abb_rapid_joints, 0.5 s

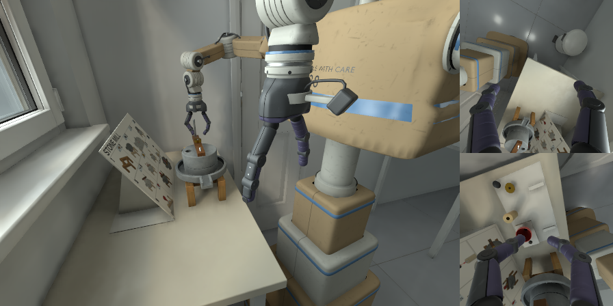R joints 118 75 -132 100 -74 4 -39, 306 -519 154, 0 0 -100, -88 47 0, 37, tips 0 -27 146, 0 26 146. L joints 125 17 -112 105 -70 28 14, 369 159 297, 0 0 -100, 95 30 0, 126, tips 0 73 146, 0 -72 147. Torso joints 575. Base. Camera 560 390 469, -37 -83 -42, -91 42 -3
T_ROB_R: MoveAbsJ [118.2,75.3,-132.5,100.1,-73.6,4.1,-38.9], vmax, fine, tool0;
T_ROB_R: g_MoveTo 37.0;
T_ROB_R: Set_thumb [0.0,-27.2,145.7];
T_ROB_R: Set_index [0.0,26.5,146.3];
T_ROB_L: MoveAbsJ [124.5,17.4,-112.1,105.3,-70.5,28.3,14.0], vmax, fine, tool0;
T_ROB_L: g_MoveTo 126.1;
T_ROB_L: Set_thumb [0.0,73.1,146.2];
T_ROB_L: Set_index [0.0,-72.3,146.8];
Set_torso [575.3];
Set_base [0.0,0.0,0.0];

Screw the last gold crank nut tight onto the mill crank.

T_ROB_R: MoveAbsJ [101.9,72.5,-125.5,75.1,-66.6,9.4,-103.0], vmax, fine, tool0;
T_ROB_R: g_MoveTo 36.9;
T_ROB_R: Set_thumb [0.0,-27.0,145.7];
T_ROB_R: Set_index [0.0,26.9,146.2];
T_ROB_L: MoveAbsJ [124.3,17.4,-112.2,105.4,-70.4,28.1,14.1], vmax, fine, tool0;
T_ROB_L: Set_thumb [0.0,73.7,146.2];
T_ROB_L: Set_index [0.0,-72.9,146.9];
Set_torso [576.6];
